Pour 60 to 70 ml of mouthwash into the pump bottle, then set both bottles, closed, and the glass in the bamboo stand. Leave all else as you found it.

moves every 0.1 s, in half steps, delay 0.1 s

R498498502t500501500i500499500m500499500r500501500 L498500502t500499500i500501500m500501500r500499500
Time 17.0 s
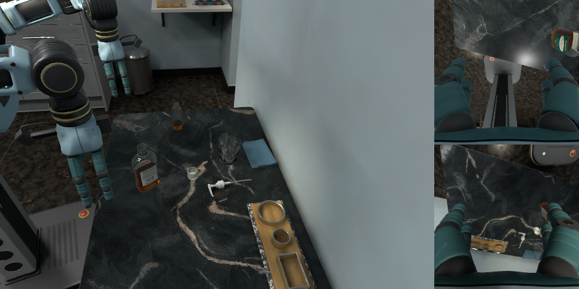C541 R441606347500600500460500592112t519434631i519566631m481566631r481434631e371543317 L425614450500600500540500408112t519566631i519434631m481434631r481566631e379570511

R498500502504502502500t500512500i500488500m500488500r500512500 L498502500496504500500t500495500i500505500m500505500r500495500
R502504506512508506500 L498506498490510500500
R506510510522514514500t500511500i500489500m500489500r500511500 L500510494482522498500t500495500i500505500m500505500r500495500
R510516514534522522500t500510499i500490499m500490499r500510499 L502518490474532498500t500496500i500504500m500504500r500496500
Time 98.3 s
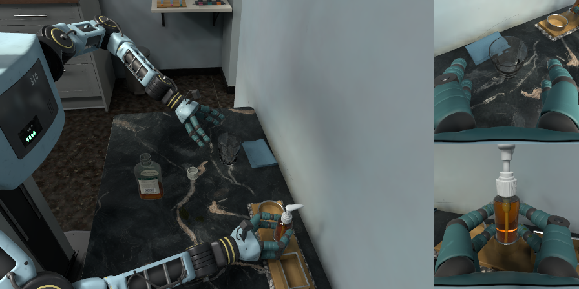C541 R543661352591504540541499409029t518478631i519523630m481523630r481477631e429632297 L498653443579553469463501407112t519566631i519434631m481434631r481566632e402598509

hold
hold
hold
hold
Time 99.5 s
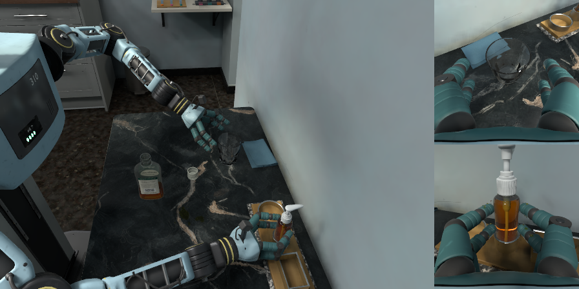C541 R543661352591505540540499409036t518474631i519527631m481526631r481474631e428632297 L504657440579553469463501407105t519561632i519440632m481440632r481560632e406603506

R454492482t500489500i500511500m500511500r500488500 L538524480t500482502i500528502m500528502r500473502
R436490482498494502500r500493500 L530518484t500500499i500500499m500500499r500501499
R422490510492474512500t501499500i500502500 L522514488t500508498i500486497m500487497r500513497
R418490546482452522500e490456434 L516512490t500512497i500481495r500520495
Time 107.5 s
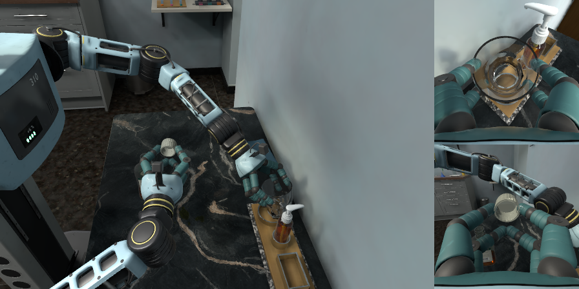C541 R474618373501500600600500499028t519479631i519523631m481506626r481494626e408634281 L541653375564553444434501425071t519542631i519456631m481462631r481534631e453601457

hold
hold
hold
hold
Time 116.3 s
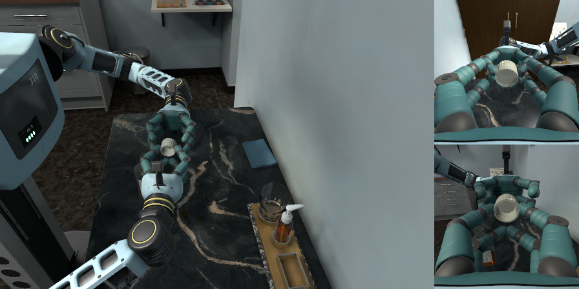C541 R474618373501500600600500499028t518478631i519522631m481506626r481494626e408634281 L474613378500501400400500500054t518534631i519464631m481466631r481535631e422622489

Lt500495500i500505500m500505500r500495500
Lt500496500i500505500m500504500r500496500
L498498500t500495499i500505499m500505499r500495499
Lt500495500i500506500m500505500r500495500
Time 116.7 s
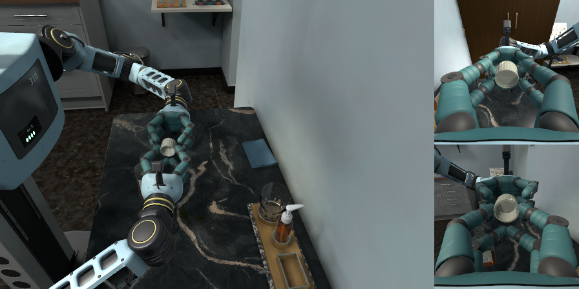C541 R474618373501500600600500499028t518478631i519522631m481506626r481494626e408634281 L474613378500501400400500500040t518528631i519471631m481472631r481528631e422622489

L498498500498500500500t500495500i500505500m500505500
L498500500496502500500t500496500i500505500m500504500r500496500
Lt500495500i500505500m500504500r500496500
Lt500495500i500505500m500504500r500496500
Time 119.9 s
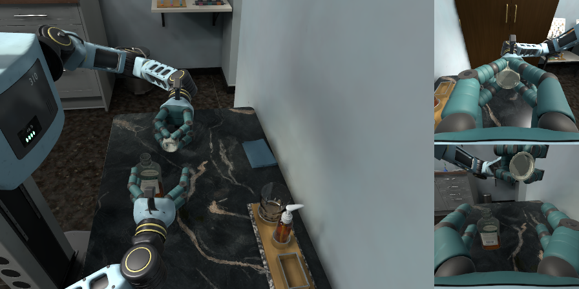C541 R468631365498503600600500502100t518441631i519558631m481557631r481443631e401634278 L476610378497513401400493502001t519510629i519493631m481488630r481516630e426617489

R450600528492490500500 L530468510558476534500t499487494i500525485m500522489r500475488
R454586522492492500500e484512510 L526478508556466538500t499485492i500527482m500524486r500473485
R460570518494492500500e488508506 L524482504552458540500t499484492i500528481m500526485r500471484
R470552512494494498500 L522488500546454540500e534414480
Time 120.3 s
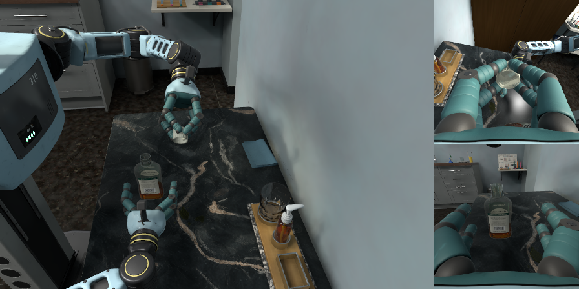C541 R460648370492507599600500508100t518442631i519558631m481558631r481442631e396638281 L482606380504545411405474482000t519509629i519493630m481488629r481515630e435599490

R478534510 L522492498544450540500
R488518506 L520496496542448540500
R494508502 L518498494540446540500
L516500492536444538500
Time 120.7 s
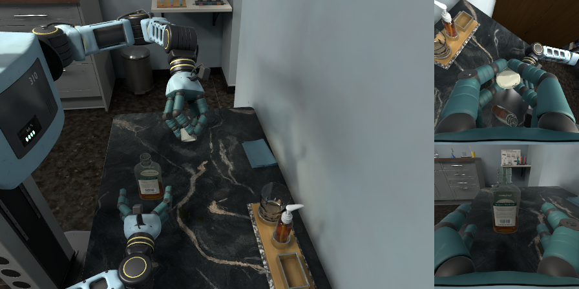C541 R456654372490508599600500510100t518442631i519558631m481558631r481442631e394638282 L486605380514570430424462447000t519509629i519493630m481489629r481515630e441585485

L516502490534442536500
L514502490534440534500
L514502488534440534500
L514502488534438530500e524446418
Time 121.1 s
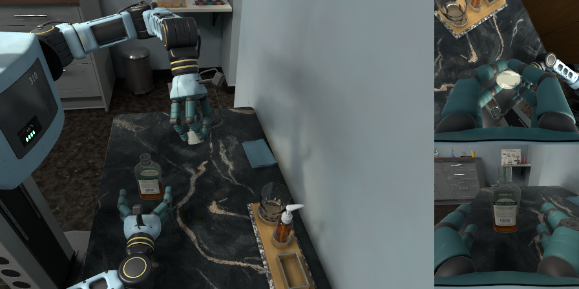C541 R456655371490509599600500510100t518442631i519558631m481558631r481442631e394638282 L489607379517586452457462418000t519509629i519493630m481489629r481515630e447575475

L512502486534438528500e520448412
L510500488532440522500
L508498488530444518500
L506498492524456512500
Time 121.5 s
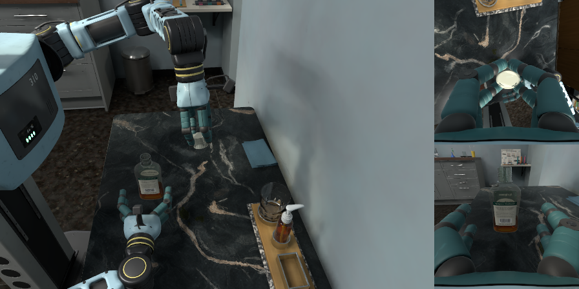C541 R456654371490509599600500510100t518442631i519558631m481558631r481442631e394639282 L492607377515596477497477403000t519509629i519493630m481489629r481515630e451566460

L504498494516468506500
L500498498508482502500
Lt499490496i500522488m500518491r500478490
Lt499491496i500520489m500517492r500480491
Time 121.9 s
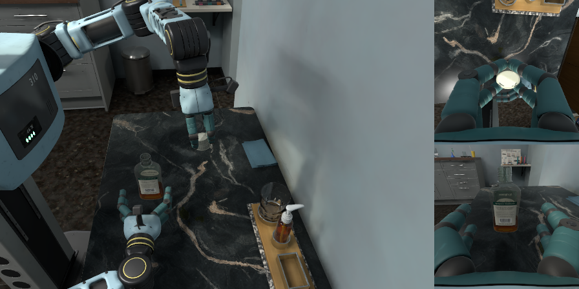C541 R456654371490509599600500510100t518442631i519558631m481558631r481442631e394639282 L493607376513598489516487402000t519509629i519493630m481489629r481515630e452563451

L498500502
hold
hold
hold
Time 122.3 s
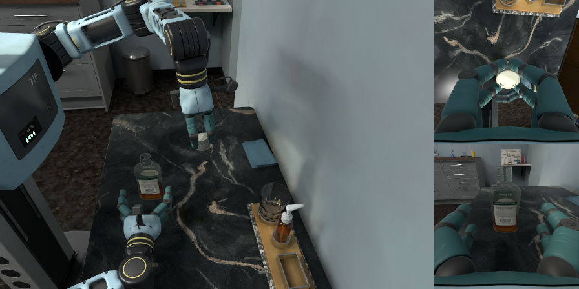C541 R456654371490509599600500510100t518442631i519558631m481558631r481442631e394639282 L493607376514598489517487402000t519510629i519493630m481488629r481516630e452563451

hold
L496498504
hold
hold
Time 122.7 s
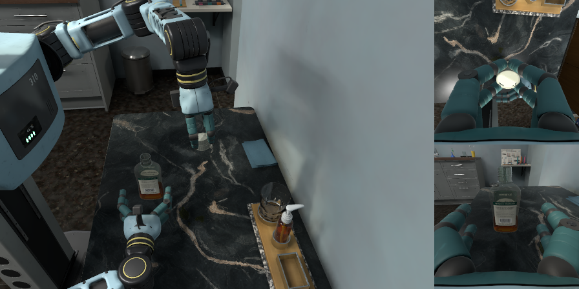C541 R456654371490509599600500510100t518442631i519558631m481558631r481442631e394639282 L493607376514598489516487402000t519510629i519493630m481488629r481516630e452563451

hold
R496500514t500505500i500496500m500496500r500504500
R494502528
R490502546t500505500i500496500m500496500r500504500
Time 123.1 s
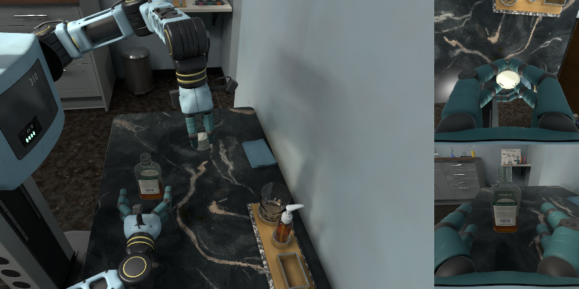C541 R456655372490509599600500510097t518444631i519556631m481556631r481444631e394639282 L493607376514598489516487402000t519510629i519493630m481488629r481516630e452563451

R488502560500502500500t500501500
R486504570t500507501i500490501m500490501r500510501
R488504570t500503501i500496501m500496501r500504501
R490504562t500509501i500487501m500487501r500513501
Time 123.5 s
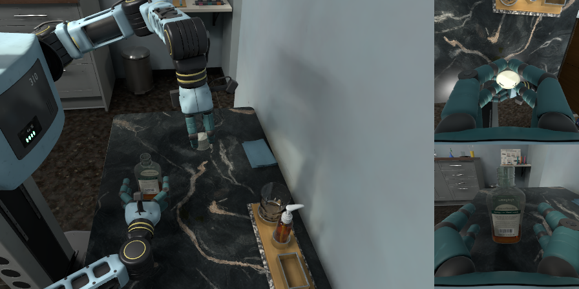C541 R454655383491508599600500509085t518449632i519550632m481550632r481450632e396642286 L493607376514598489516487402000t519510629i519493630m481488629r481516630e452563451

R494502552t500498499i500503499m500503499r500497499
R496502540t500497499
R496502528
R496500516
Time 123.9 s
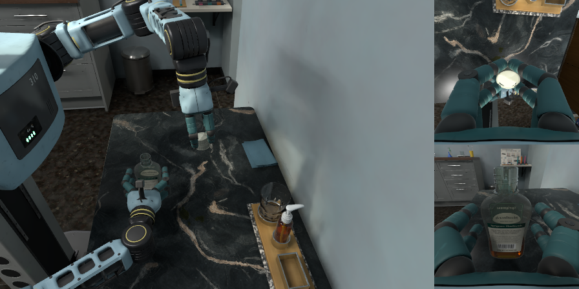C541 R454656392491508599600500509084t518450631i519550631m481549632r481451632e397644291 L493607376514598489516487402000t519510629i519493630m481488629r481516630e452563451

R496500508
hold
hold
hold
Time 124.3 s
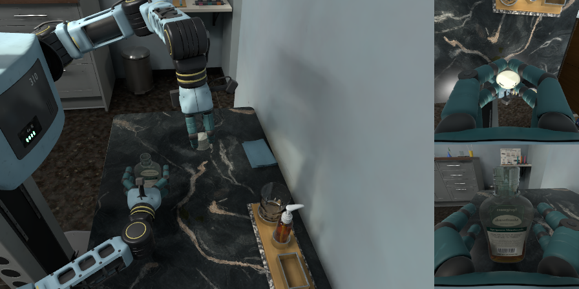C541 R453656393491508599600500509087t518448631i519552631m481552631r481448631e398645292 L493607376514598489516487402000t519510629i519493630m481488629r481516630e452563451

R498500500498502502500t500512500i500488500m500488500r500512500
hold
Rt500511500i500488500m500488500r500512500
R500498500t500511500i500488500m500489500r500512500
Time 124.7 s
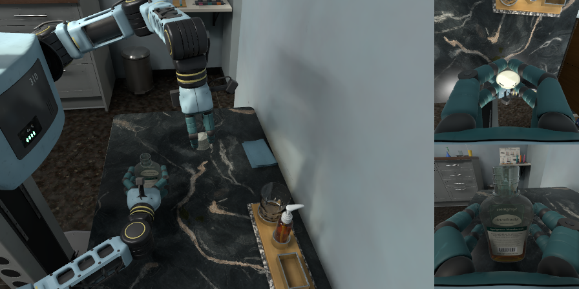C541 R453656393492509599600501508070t518458631i519543631m481543631r481457631e398645292 L493607376514598489516486402000t519510629i519493630m481488629r481516630e452563451

Rt500504500i500494500m500494500r500505500
Rt500513499i500479498m500479498r500520498
Rt500522496i500465493m500465493r500533493
Rt500526495i500460490m500460490r500538490
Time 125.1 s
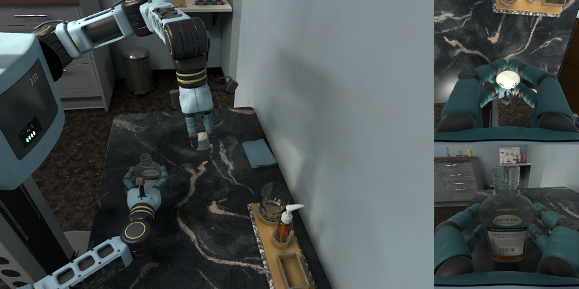C541 R454656393492509599600501508067t518459631i519542631m481542631r481459631e398645292 L493607376514598489516486402000t519510629i519493630m481488629r481516630e452563451

hold
hold
R502486498500502498500
R506472494500508498500
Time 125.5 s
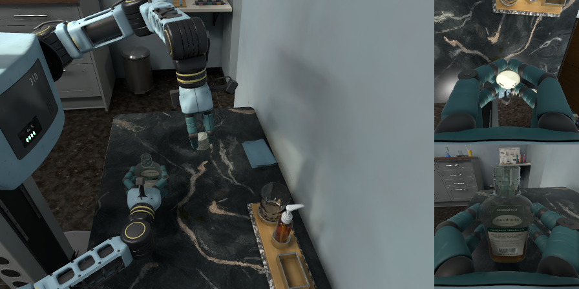C541 R454656393492509599600501508065t518460631i519541631m481542631r481460631e398645292 L493607376514598489516486402000t519510629i519493630m481488629r481516630e452563451

R520462484500518496500
R534464474500528496500
R544468466500534494500
R548472464500536494500
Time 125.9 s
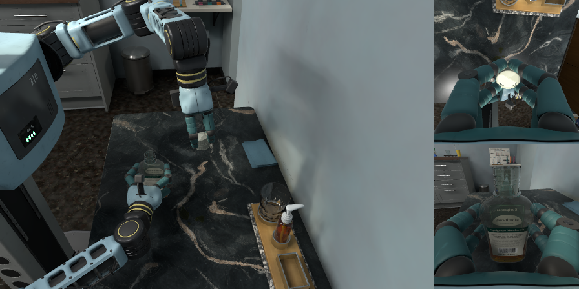C541 R458650390504510599600499496065t518460631i519541631m481542631r481460631e396643289 L493607376514598489516486402000t519510629i519493630m481488629r481516630e452563451

R548476462500538494500
R548478464500540494500e482486478
R548482464500540494500e484488480
R548486464498538494500
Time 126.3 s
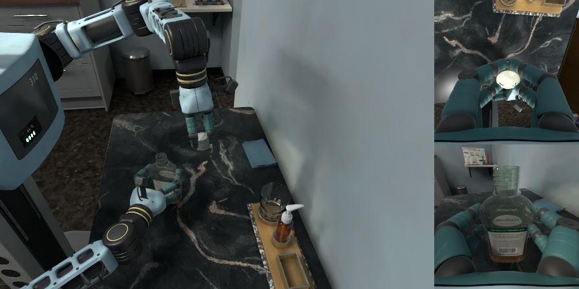C541 R468646383527509596596495473065t518460631i519541631m481542631r481461631e392641285 L493607376514598489516486402000t519510629i519493630m481488629r481516630e452563451

R548490464498538494500
R550494464498538492500
R550500466500540492500
R550504466500540492500 L498500500
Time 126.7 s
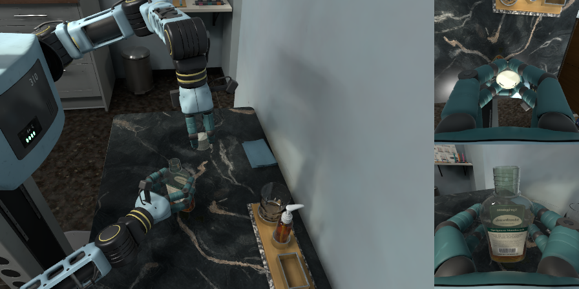C541 R478645376549509587587491452065t518460631i519541631m481542631r481461631e390639282 L493607376514598489516486402000t519510629i519493630m481488629r481516630e452563451

R548506466500540494500 L502510492500500502500
R548508466500538494500 L506522482
R548512466500538492500 L510538470500502504500
R550518464498540494500 L514552460500502504500
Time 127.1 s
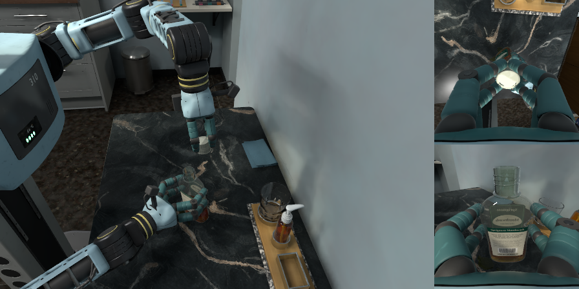C541 R487646370568506573573488433065t518460631i519541631m481542631r481461631e389640283 L494610374512599489516487402000t519510629i519493630m481488629r481516630e452564449

R550524464498540494500 L516560454500502504500
R546526466498538496500 L518562454t499488494i500523486m500520489r500477488
R538522472498532496500 L514560466498500502500t499486493i500526483m500523487r500474486e506528458
R528516480500524498500 L510554478t499485492i500528481m500525485r500471484
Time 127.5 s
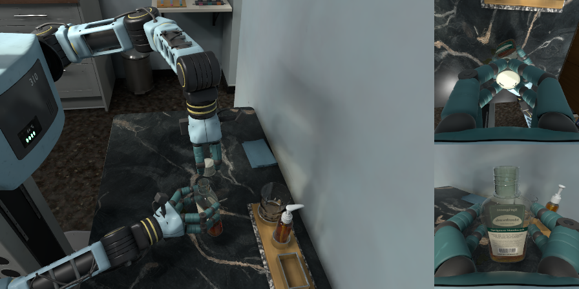C541 R497650363583504555555485418065t518460631i519541631m481542631r481461631e382649298 L497620366509599489516488402000t519509629i519493630m481488629r481516630e454570440

R514510490500514498500 L504544490t499485492
L502530496
L500518500t499487494i500525485m500522489r500475487
Lt499491496i500520489m500516492r500480491
